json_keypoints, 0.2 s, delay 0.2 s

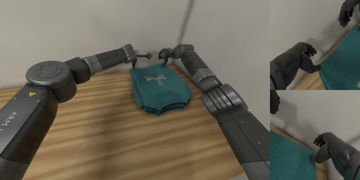R 836 -197 98, 36 9 -93, 90 24 37, 46, tips 15 16 125, 21 77 125, 4 78 126, -13 78 122, -27 80 109. L 784 5 106, 35 -3 -94, -93 7 -35, 46, tips 15 -16 124, 21 -77 125, 4 -77 125, -13 -78 121, -27 -80 110. Base. Head 0 35. Camera 168 -1 464, 71 0 -70, 0 -100 0
{"right": {"points": [793.3, -208.0, 209.3, 806.2, -205.4, 85.4, 865.9, -189.3, 109.9], "thumb": [14.9, 16.0, 124.7], "index": [20.9, 77.3, 125.3], "middle": [4.2, 77.8, 125.5], "ring": [-12.7, 77.9, 121.9], "little": [-27.4, 79.5, 109.4]}, "left": {"points": [742.1, 8.4, 218.3, 753.5, 7.0, 94.3, 815.2, 2.7, 117.7], "thumb": [15.0, -16.1, 124.4], "index": [20.9, -77.2, 125.3], "middle": [4.1, -77.2, 125.1], "ring": [-12.8, -77.6, 121.5], "little": [-27.2, -79.7, 109.6]}, "base": [0.0, 0.0, 0.000], "head": [-0.001, 0.611]}

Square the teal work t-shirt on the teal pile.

{"right": {"points": [766.4, -217.2, 248.7, 784.0, -212.5, 125.5, 842.9, -196.6, 152.5], "thumb": [15.0, 15.4, 124.5], "index": [20.3, 78.0, 125.1], "middle": [4.3, 77.9, 125.2], "ring": [-12.5, 77.5, 121.8], "little": [-27.3, 79.5, 109.4]}, "left": {"points": [712.8, 17.2, 258.7, 725.8, 15.9, 134.9, 787.2, 11.8, 159.1], "thumb": [15.0, -15.7, 124.3], "index": [21.0, -77.4, 125.0], "middle": [3.9, -77.6, 125.2], "ring": [-12.9, -77.6, 121.4], "little": [-27.7, -79.5, 109.5]}, "base": [0.2, 0.0, 0.000], "head": [-0.003, 0.612]}
